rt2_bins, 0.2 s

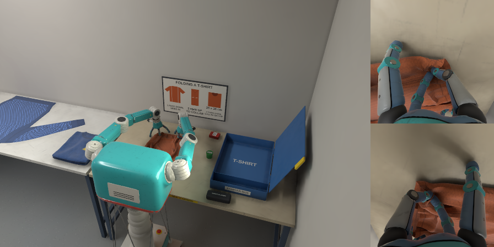R 642 -88 17, 7 10 -99, -87 50 -1, 0, tips 0 -7 121, 82 0 119, 0 2 118, -76 0 122. L 636 91 23, 6 -11 -99, 88 48 0, 0, tips 0 6 125, 76 0 122, 0 -6 123, -75 0 122. Base. Camera -1098 -682 1456, 78 25 -58, 30 -95 -1

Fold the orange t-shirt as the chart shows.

0 128 128 134 128 128 128 255 128 128 128 129 128 127 128 128 128 128 128 128 128 128 133 128 128 128 255 128 128 128 128 128 128 128 128 128 128 128 128 128 128 128
